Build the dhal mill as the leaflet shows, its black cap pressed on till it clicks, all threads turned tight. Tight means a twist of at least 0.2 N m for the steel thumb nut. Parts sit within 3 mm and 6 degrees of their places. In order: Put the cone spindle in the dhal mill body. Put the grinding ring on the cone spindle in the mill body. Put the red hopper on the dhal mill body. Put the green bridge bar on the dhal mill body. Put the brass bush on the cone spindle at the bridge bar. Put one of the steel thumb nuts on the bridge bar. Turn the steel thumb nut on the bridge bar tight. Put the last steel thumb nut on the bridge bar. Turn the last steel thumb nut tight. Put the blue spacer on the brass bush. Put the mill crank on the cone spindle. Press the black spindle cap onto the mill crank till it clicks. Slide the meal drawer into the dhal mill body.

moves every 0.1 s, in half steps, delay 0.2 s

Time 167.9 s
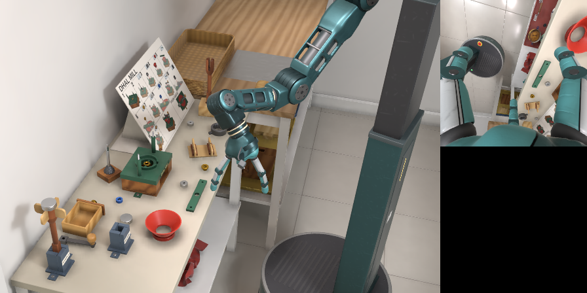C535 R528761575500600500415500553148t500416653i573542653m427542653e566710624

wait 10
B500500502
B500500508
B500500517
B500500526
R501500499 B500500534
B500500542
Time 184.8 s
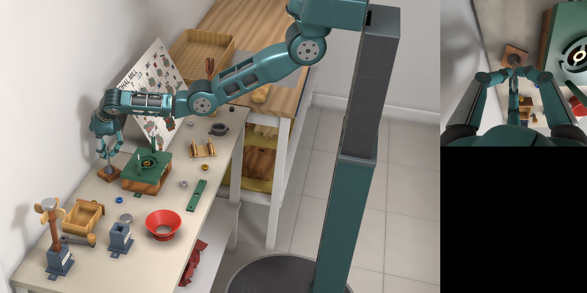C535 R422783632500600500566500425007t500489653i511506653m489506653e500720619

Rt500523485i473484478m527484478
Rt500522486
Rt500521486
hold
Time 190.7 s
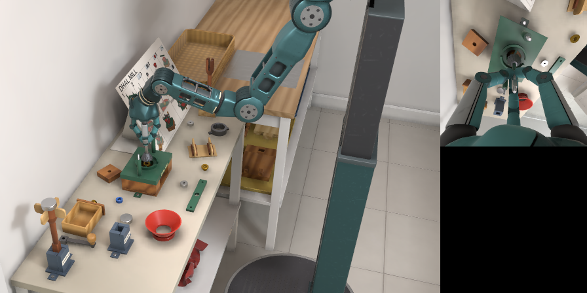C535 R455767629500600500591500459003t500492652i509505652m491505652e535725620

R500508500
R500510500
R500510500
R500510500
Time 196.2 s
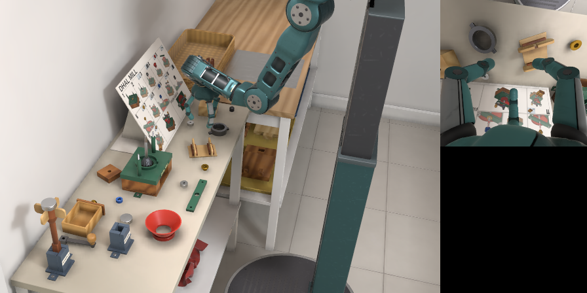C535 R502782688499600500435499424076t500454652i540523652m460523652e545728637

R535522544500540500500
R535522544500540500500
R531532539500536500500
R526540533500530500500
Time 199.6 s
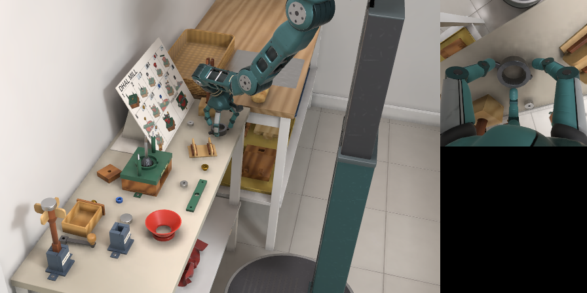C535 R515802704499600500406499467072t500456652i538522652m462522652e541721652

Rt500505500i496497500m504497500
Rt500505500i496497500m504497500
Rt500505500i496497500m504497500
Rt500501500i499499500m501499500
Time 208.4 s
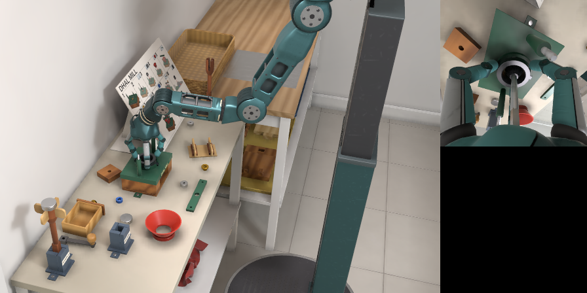C535 R454785629500600500593499464067t500458652i536521652m464521652e537726620

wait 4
R500498500
hold
hold
hold
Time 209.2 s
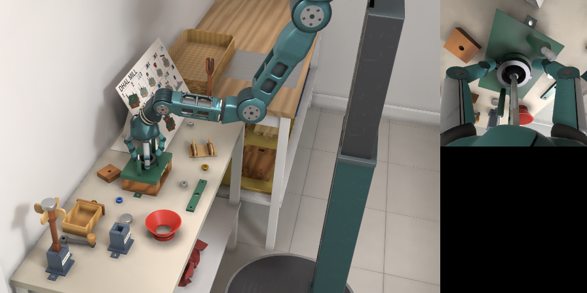C535 R454784629500600500593500464073t500456652i539523652m462522652e537726620

R500484500t500495500i504502500m495503500
R500462500t500489500i509505500m490506500
R500436500t500484500i513508500m486508500
R500420500t500483500i515509500m485509500
R499414499t500486500i513508500m487507500
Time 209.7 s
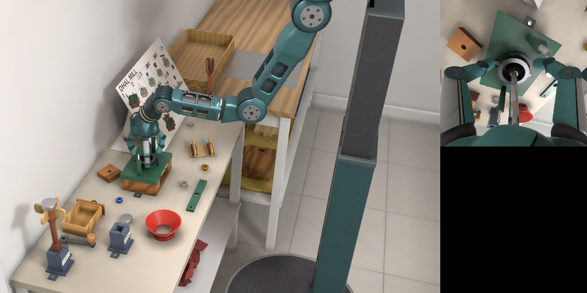C535 R454782629500600500593500464078t500453652i541524652m459523652e537726620

R500422492
R501446472499502499500t500496500
R502476446499506499500
R504506422501508499500
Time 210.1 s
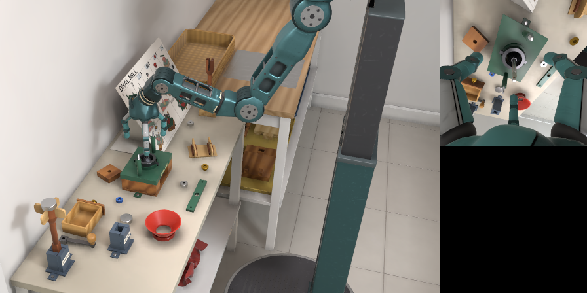C535 R454764629500600500593500464119t500432653i558534652m442534652e534725620

R509526404501508499500
R515538396500508500500
R519540397500508500500
R524538400500508500500
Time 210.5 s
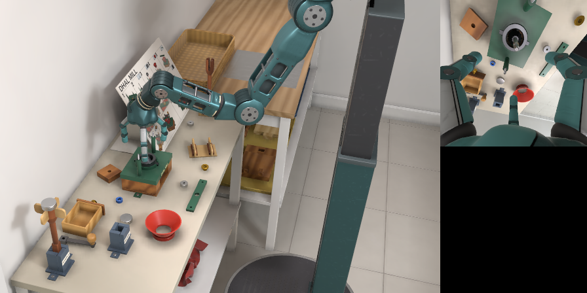C535 R455763614501600500591499460121t500431653i560534652m440534652e534725615

R527536400500508500500
R533538401499508501500
R537538402499508501500
R543540405499508499500
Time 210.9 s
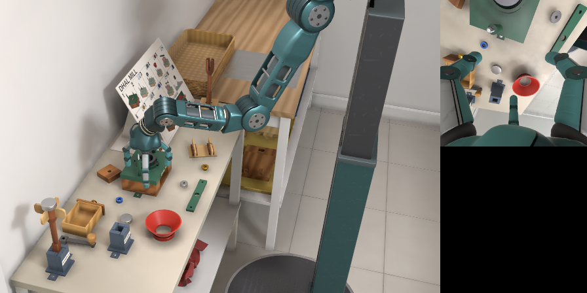C535 R460772593501600500589500454121t500431653i560534652m440534652e536725607

R544540409499508499500
R542546425500506500500
R534550443500506500500
R521548467
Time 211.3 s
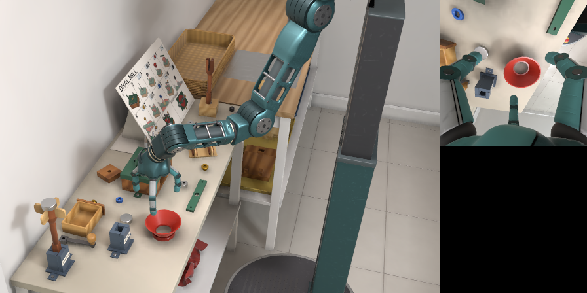C535 R467779575500600500586500450121t500431653i560534652m440534652e539724599

R509538486
R503522497
R500508500
hold
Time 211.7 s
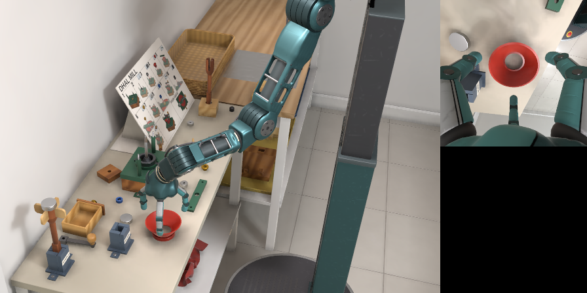C535 R473789565501600500585500447121t500431653i560534652m440534652e539724595

hold
hold
R501510501
R500520503499500501500
R500532503
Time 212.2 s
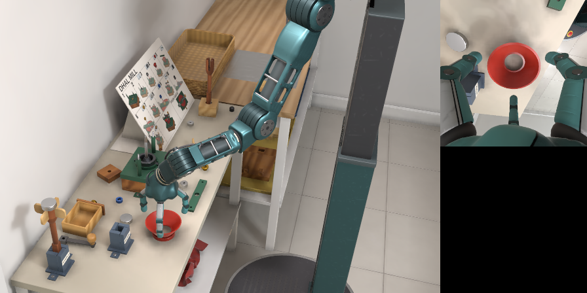C535 R473790564500600500585500447121t500431653i560534652m440534652e539724595

R499538501
R500536500
R500526500
R501514499
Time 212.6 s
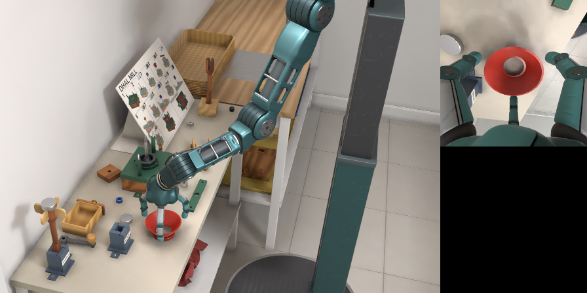C535 R473796565500600499585500447121t500431653i560534652m440534652e539723595

hold
R500500500
hold
Rt500504500i497498500m503498500
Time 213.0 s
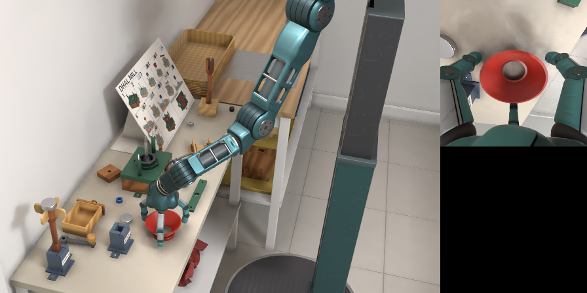C535 R473800565500600499585500447121t500431653i560534652m440534652e538723594

Rt500506500i495497500m505497500
Ri495497500
Ri495497500m505497500
Ri495497500m505497500
Rt500501500i495497500m505497500
Rt500503500i495497500m505497500
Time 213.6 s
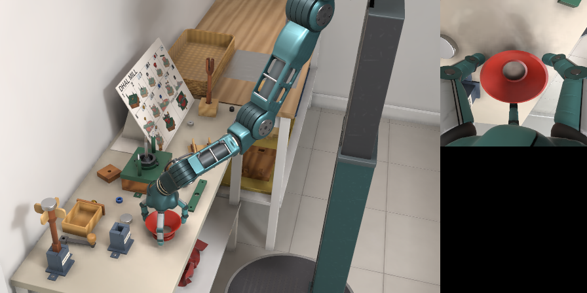C535 R473800565500600499585500447110t500437653i554531652m445531652e538723594

Rt500504500i495497500m505497500
Rt500504500i495497500m505497500
Rt500504500i495497500m505497500
Rt500504500i495497500m505497500
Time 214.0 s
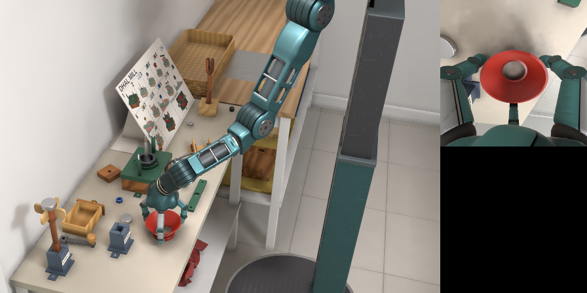C535 R473800565500600499585500447100t500438653i549528652m451528652e538723594

Rt500504500i496497500m505497500
Rt500499500i496497500m504497500
Ri496498500m500500501
Rt500502500i498499500m502499500
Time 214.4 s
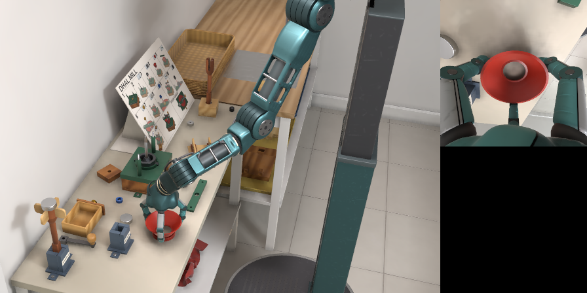C535 R473800565500600499585500447086t500444653i542524652m457525652e538723594

Rt500508499i493496499m508496499
Rt500511499i489493498m513492498
Rt500510500i487493498m513493498
hold
Rt500508500
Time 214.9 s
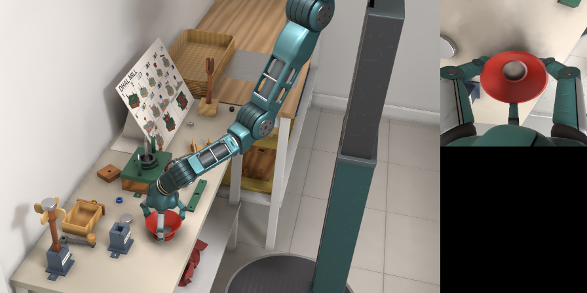C535 R473800565500600499585500447081t500446652i540523652m459524652e538723594

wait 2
R500484500
R498466504500502500500
R492444521500508500500
R487428542500514500500i489495499m512494499
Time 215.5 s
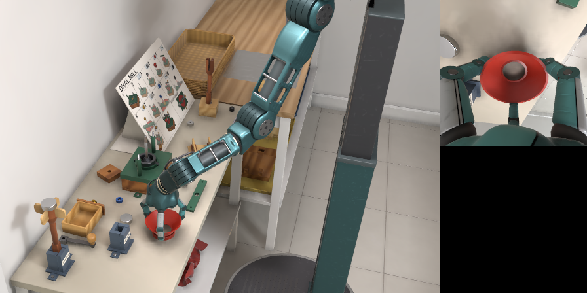C535 R473798565500600499585500447081t500446652i539523652m459523652e538723594

R481424564500522500500m512495499
R478430579501526499500i488494498m512495498
R475434584501530499500i488494498m512495498
R475434584501530499500i488494498m512495498
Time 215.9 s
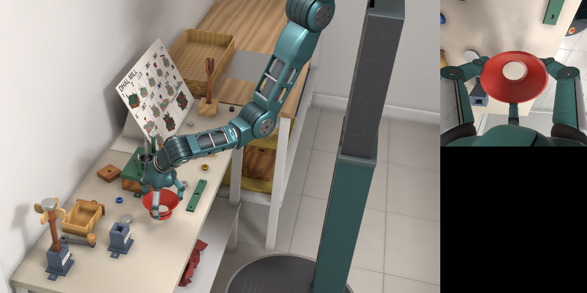C535 R470784575499600499578500437081t500446652i540523652m459524652e540725599

R475434584500530500500i489495498m512495498
R476434586503530500500i489495499m512495499
R473434585503530500500i489495499m512495499
R473434585501530499500i488495499m512496499
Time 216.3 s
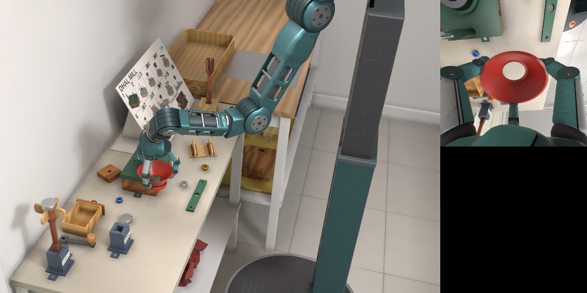C535 R465770592500600499562499422081t500446652i540523652m459523652e537725604

R475436587500530500500i487495498m513496499
R473438585500530500500i488495498m513496499
R473444585501530499500i488495498m513496498
R475456584503530500500i488496498m513496498
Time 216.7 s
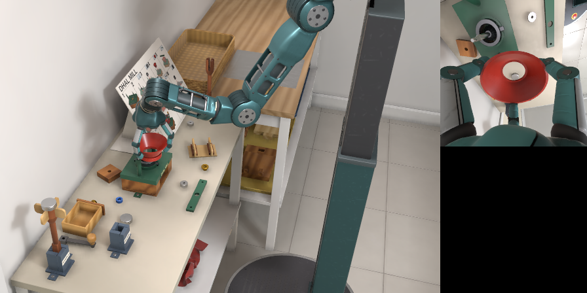C535 R460757610500600500544500410081t500446652i540523652m459524652e529722608

R479486572501526501500i488496498m513496498
R484520553500518500500i488496498m513496499
R492556529500510500500i488496498m513496498
R497580511i488496498m513497498
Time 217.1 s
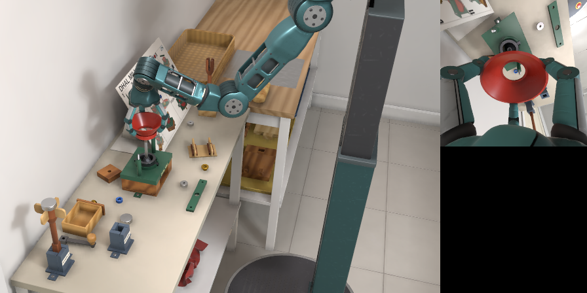C535 R455751626500600500525500403081t500446652i540523652m459523652e521717614

R501588501i488496498m513497498
R501578499i488496498m513497499
R501560499i488496498m513497499
R500542500i488496498m513497499
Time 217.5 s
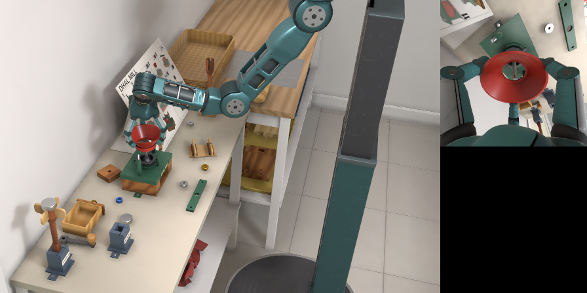C535 R454765629500600500523500403081t500446652i539523652m459523652e523719616

R500522500i488496498m513497498
Ri488496498m513497498
Rt500507500i488496498m513497498
Ri488496498m513497499
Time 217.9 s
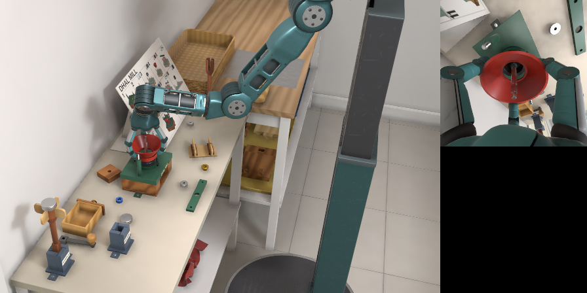C535 R454775629500600500523500403081t500446652i539523652m459523652e524719616

Ri488496498m513497499
Ri488496498m513497499
Ri488496498m514497499
Ri488496498m514497498
Ri488496498m514497498
Ri488496498m514497498
R500500500i488496498m513497499
R501504501i488496498m513497499
R501506501i488496498m514498499
R503508503i488497498m514497498
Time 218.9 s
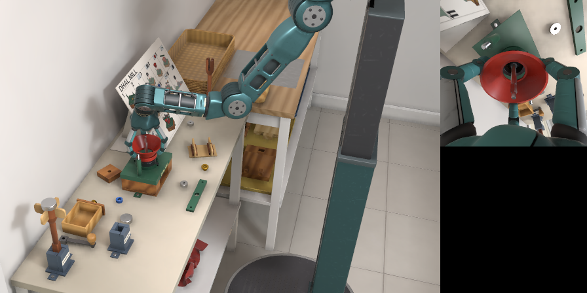C535 R454775629500600500523500403081t500446652i539523652m459523652e524720616

R503508503499500499500i488497498m514498498
R501508501i488497498m514498498
R499508501i488497498m514498499
R500510500i487497498m514498499
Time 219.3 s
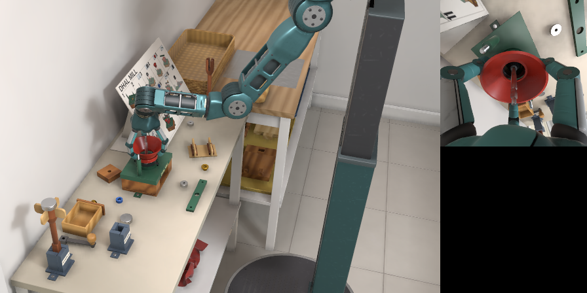C535 R455777629500600499523499403081t500446652i540523652m459523652e525720616

R500510500i487497498m514498499
R503510500t500506500i487497498m514498498
R501508501i487497498m514498498
R501508501i487497498m514498498
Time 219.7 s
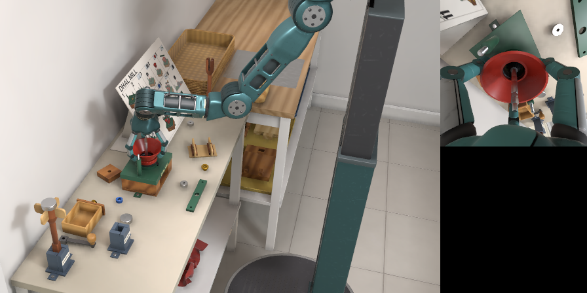C535 R455779629500600499523499403081t500446652i539523652m459524652e524720616

R500508500i487497498m514498499
Ri487497498m514498499
Ri487497498m514498499
Ri487497498m514498499
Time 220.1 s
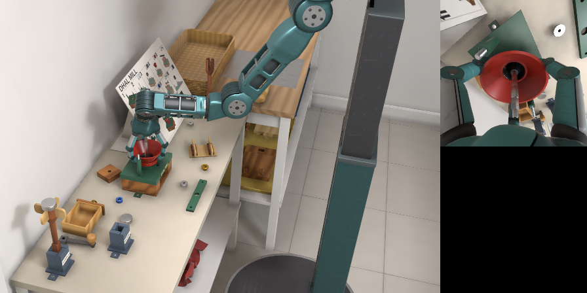C535 R455780630500600499523499403081t500446652i539523652m460523652e525720617

Ri487497498m514498498
Ri487497498m513497499
Rt500501501i494500501m507500501
R500502500t500491503i508507504m493507504
Rt500478502i525515503m477515503
Rt500476500i530517500m472516500
Ri520512497m480511497
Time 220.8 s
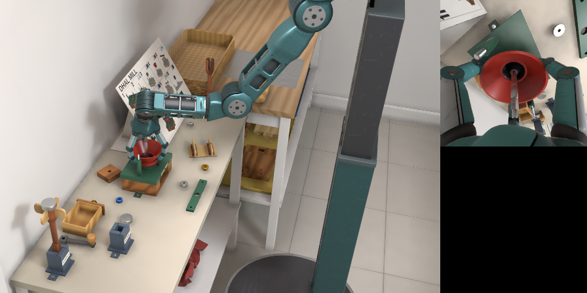C535 R455780629500600499523499403083t500444653i540523652m459524653e524720617

Rt500491498i512507497m488507497
Rt500495499
Rt500496499
hold
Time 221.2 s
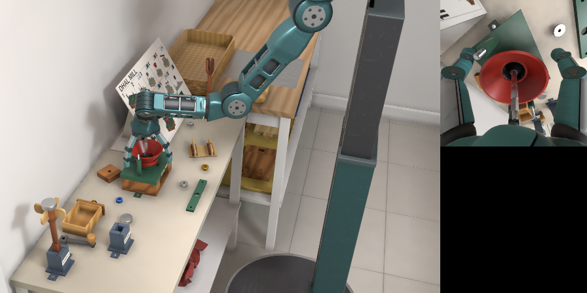C535 R455781629500600499523499403145t500418654i570540653m430540654e524720616

R500498500
R500488500t500501500e501488501
R500472500e501472501
R500462500e500460500
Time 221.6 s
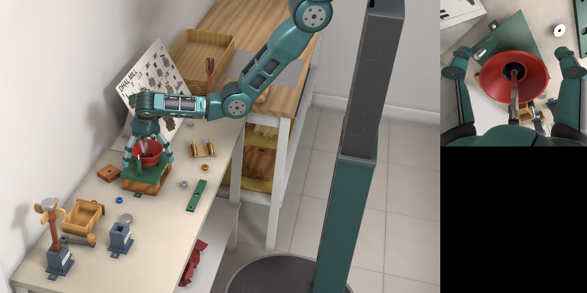C535 R455781629500600499523499403148t500414653i573542653m427542653e524720616

R500464500e500462500
R500478500e501476501
hold
hold
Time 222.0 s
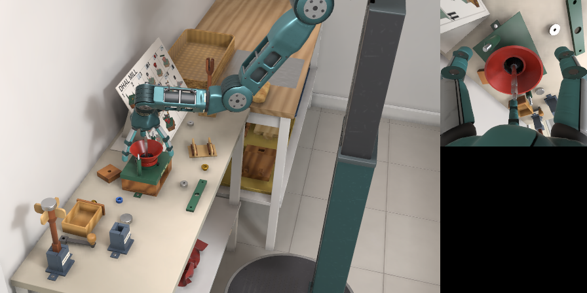C535 R455775629500600499523499403148t500415653i573542653m427542653e524713616

hold
hold
R501498501t500501500
R501484501t500506500i495497500m505497500
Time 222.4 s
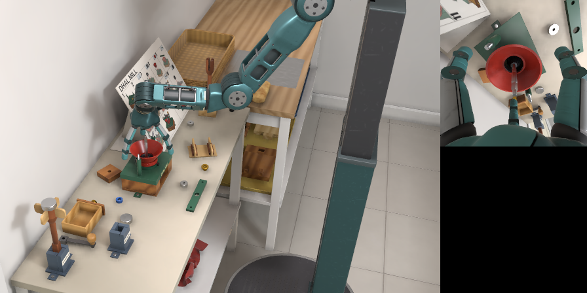C535 R455773629500600499523499403148t500415653i573542653m427542653e524712616

R501466499t500512500i490494500m510494500
R503444497t500511500i490494500
R513432493500496500500t500509499i491495499m509495499
R536446486500486500500t500505499i491495499m509495499
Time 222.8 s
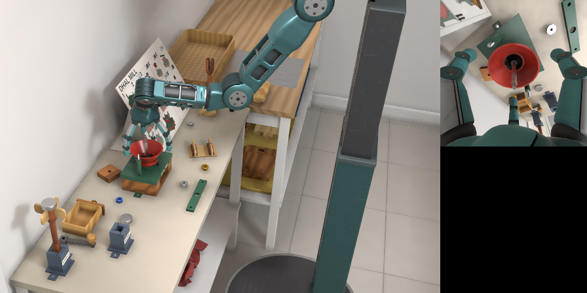C535 R455770630500600499523499403139t500422653i568539653m433539653e525712616

R560472476500476500500t500505500i490494500m509495500
R582506470500468500500t500506500i489494500m510494500
R592530466500462500500t500507500i489494500m511494500
R594548466500460500500t500508500i490494500m510494500
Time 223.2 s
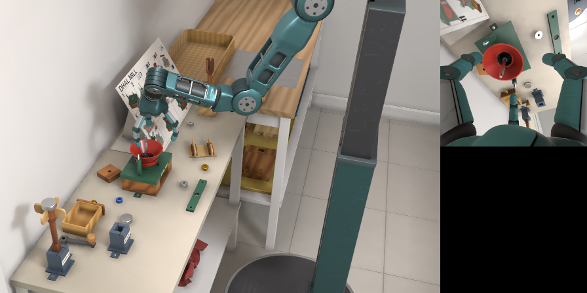C535 R463759626500600500534500406112t500433652i554531652m445532653e531716616

R586554469500460500500t500508500i489494500m510494500
R576558473500462500500t500508500i489494495m510494496
R567558475499462499500t500508500i490494490m510494492
R557556476499460499500t500509500i490494486m510494488
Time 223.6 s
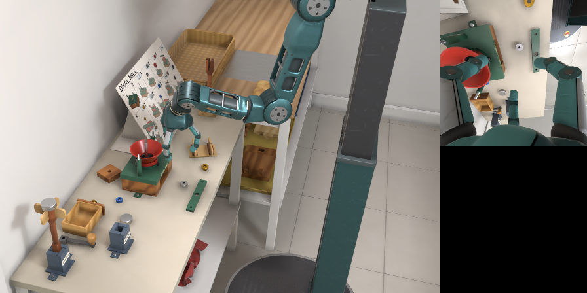C535 R480767620499600500556500417089t500442652i543525652m456525653e554724616

R550556478500460500500t500511497i496498493m505497493
R540556479499460501500t500512492i497498494m504498493
R532556478499460501500t500511489m503498495
R522554479500460500500t500507493
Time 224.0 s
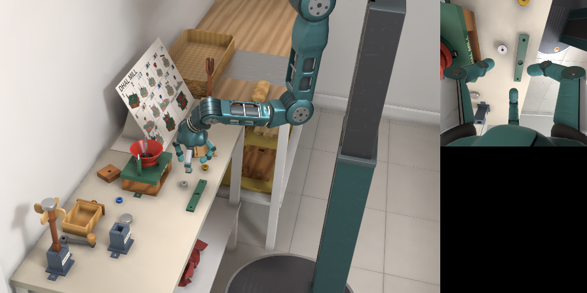C535 R493779615500600500577500436061t500453652i530517640m469518642e570726619

R516556479500462500500t500504495
R512564481500466500500t500503496
R508566485499474501500t500502499i498499500m501499500
R505558490499484501500t500502501i495497498m504498498
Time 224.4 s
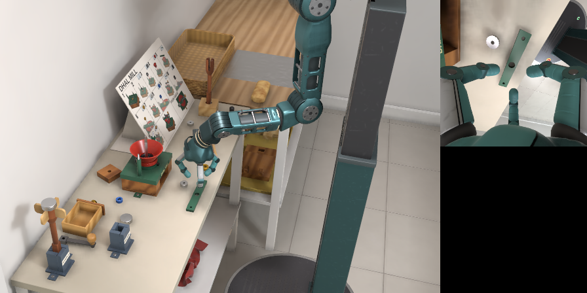C535 R498791610500600500592500461050t500465641i528516637m472516637e577725621

R502544496t500500499i501500500m499500500
R500524500500498500500t500500498
Rt500500497
hold
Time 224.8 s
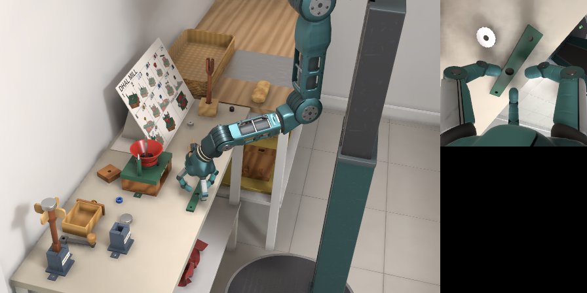C535 R499804608500600500596500473046t500467639i526515636m473515636e577725621

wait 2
R500502500
R499506501
R497508500
R497510500
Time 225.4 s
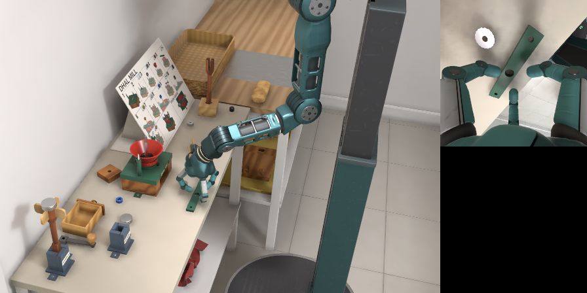C535 R499804608500600500596500474049t500467637i528516637m472516637e576725621

R500510500
R500510500
R500510500
R500510500
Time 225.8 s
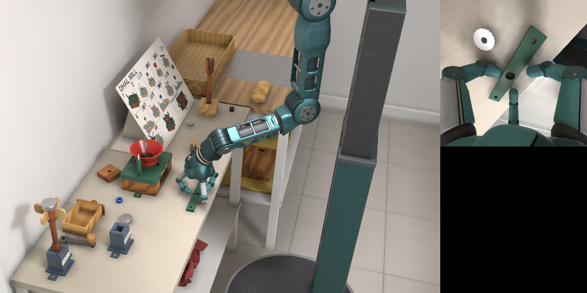C535 R499806608500600500596500473049t500467637i528516637m472516637e575726620

R500508500
hold
hold
Rt500503500i497498500m503499500
